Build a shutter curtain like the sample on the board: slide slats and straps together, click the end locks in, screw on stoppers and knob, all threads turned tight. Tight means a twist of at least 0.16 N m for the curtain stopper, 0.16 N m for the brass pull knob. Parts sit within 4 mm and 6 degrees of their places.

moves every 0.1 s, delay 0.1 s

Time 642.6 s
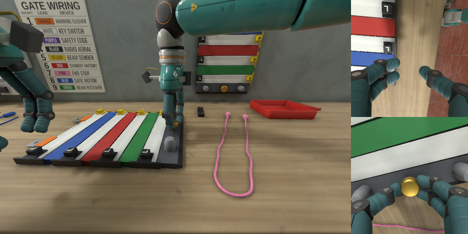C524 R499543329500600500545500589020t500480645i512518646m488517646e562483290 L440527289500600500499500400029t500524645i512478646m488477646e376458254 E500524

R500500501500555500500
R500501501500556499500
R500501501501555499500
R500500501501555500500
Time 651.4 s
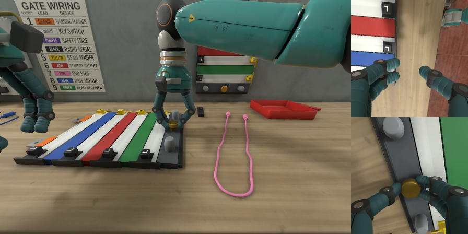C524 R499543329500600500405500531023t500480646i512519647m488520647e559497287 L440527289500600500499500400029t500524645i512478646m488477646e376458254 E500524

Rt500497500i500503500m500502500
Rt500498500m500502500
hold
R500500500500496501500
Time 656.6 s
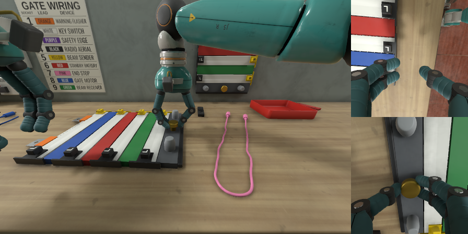C524 R499543329500600500401500510019t500481645i512517646m488518647e560496288 L440527289500600500499500400029t500524645i512478646m488477646e376458255 E500524

R501502500500499500500t500517493i500487495m500485494
R501502500500497500500t500506498i500495499m500495499
R501502500499496500500t500499500i500501500m500501500
R501501500499497500500t500498500i500502500m500502500
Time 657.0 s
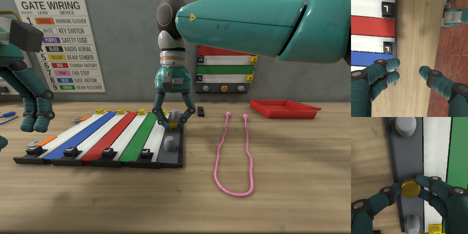C524 R499543329499600500400499507021t500480645i512518646m488519647e560496288 L440527289500600500499500400029t500524645i512478646m488477646e376458255 E500524

R501501501500498499500t500497500i500503500m500503500
Rt500496500i500504500m500504500
Rt500496500i500505500m500504500
R500500500i500505500
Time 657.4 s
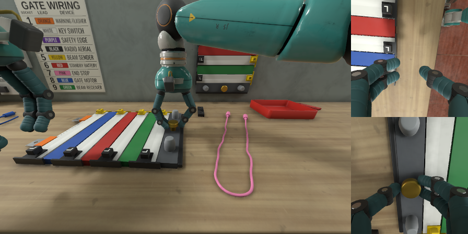C524 R500543329500600500400500504030t500476645i512522646m488523647e560495288 L440527289500600500499500400029t500524645i512478646m488477646e376458254 E500524

R500498500i500502500 L501500502500499500500t500505500i500495500m500496500
R500490500 L506497508500494500500t500513500i500487500m500487500
R501481499 L512493516500487500500t500517500i500483500m500483500
R505480496 L519488525500480500500i500486500
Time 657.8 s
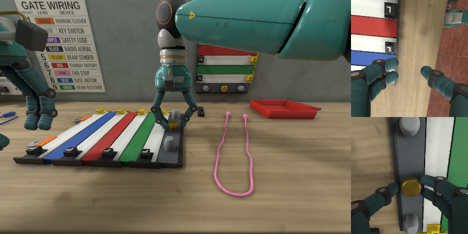C524 R500540329500600500400500504033t500475645i512525647m488525647e560493288 L442526292500600500506500400044t500531645i512471647m488470647e378458258 E500524

R512483492500499500500 L525486533499475500500
R523488487500497501500e530494499 L528484538500472500500e530495529
R534493480500496500500e545488497 L529483538500470500500e533493528
R540495475500496500500e552484494 L529482538500470500500e534494526
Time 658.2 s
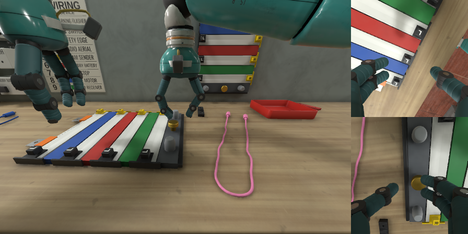C524 R507534324500600501400500502033t500475645i512525647m488525647e573490288 L453520306500600500544500410064t500541645i512460647m488460646e391457270 E500524

R542496473499496500500e552486489 L528484538500470500500e536495524
R544495472499496500500 L529483539500470500500
R543495472499496500500 L529483539500470500500
R543496472499496500500 L528484539500470500500
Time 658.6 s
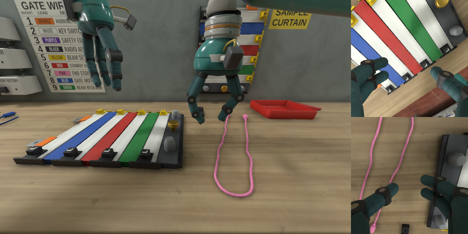C524 R528531311500600501400500495033t500475645i512525647m488525647e595486282 L467511326500600499583499444064t500541645i512460647m488460646e408455281 E500524

R544494473499496500500 L528483539501471500500
R544494473499496500500 L527484536501472500500
R543495473499496500500 L524486533500474500500
R540496475500496500500 L517489525500481500500
